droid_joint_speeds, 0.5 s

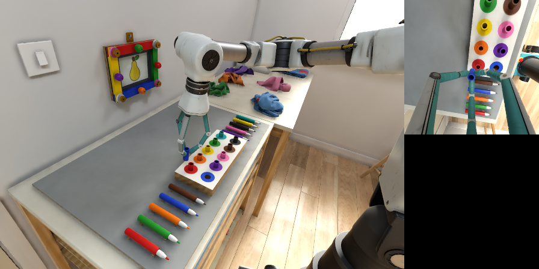R joints 71 34 -74 100 -110 93 86, 501 -51 121, 8 3 -100, -92 39 -6, 14, tips 0 -13 199, 11 7 199, -12 7 199. Torso joints 367. Base. Camera 234 390 529, 37 -75 -56, -86 -50 9

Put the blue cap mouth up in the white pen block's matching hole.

[-0.09, 0.10, -0.04, 0.32, -0.06, 0.00, 0.17, 1.00, 0.000, -0.011, 0.005, 0.015, 0.009, 0.006, -0.016, 0.008, 0.006, 0.000, 0.000, 0.000, 0.000]
